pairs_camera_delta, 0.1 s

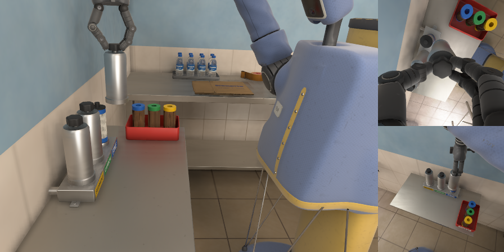R -242 -264 899, -4 92 38, 93 -11 35, 29, tips 0 -25 175, 15 26 177, -15 27 178. Base. Camera 511, 5 -92 -39

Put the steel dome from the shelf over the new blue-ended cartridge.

position x=-20 y=-14 z=-7 rotation rx=+0.5 ry=-8.9 rz=-3.3 grip=-15 thumb thumb_x=+0 thumb_y=+26 thumb_z=-12 index index_x=+0 index_y=-22 index_z=-8 middle middle_x=+0 middle_y=-23 middle_z=-8 | base forward=+0 left=+0 turn_left=+0.0
